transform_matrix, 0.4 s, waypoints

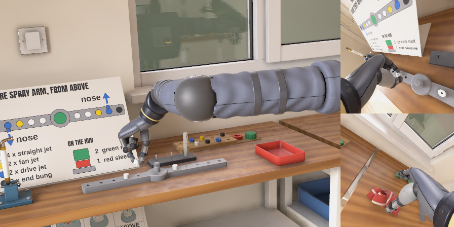R 559 -155 1052, 0 0 -100, 100 0 0, 96, tips 15 -12 123, 21 106 124, 4 106 125, -13 107 122, -28 104 102. L 470 652 869, 0 0 -100, -54 -84 0, 3, tips 15 -35 124, 16 -60 125, 7 -45 63, -10 -43 56, -22 -42 51. Base. Camera -806 761 1314, 96 -16 -24, -18 -98 -6
right matrix: 0.000 1.000 -0.001 0.559 1.000 0.000 0.000 -0.155 0.000 -0.001 -1.000 1.052; gripper: 0.096; thumb: 0.015 -0.012 0.123; index: 0.021 0.106 0.124; middle: 0.004 0.106 0.125; ring: -0.013 0.107 0.122; little: -0.028 0.104 0.102
left matrix: 0.843 -0.538 0.005 0.470 -0.538 -0.843 -0.002 0.652 0.005 -0.001 -1.000 0.869; gripper: 0.003; thumb: 0.015 -0.035 0.124; index: 0.016 -0.060 0.125; middle: 0.007 -0.045 0.063; ring: -0.010 -0.043 0.056; little: -0.022 -0.042 0.051
base: 0.000 0.000 0.000

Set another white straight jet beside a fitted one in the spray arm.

left matrix: 0.843 -0.538 0.004 0.470 -0.538 -0.843 -0.001 0.653 0.004 -0.001 -1.000 0.866; gripper: 0.000; thumb: 0.016 -0.046 0.121; index: 0.017 -0.050 0.121; ring: -0.011 -0.043 0.055
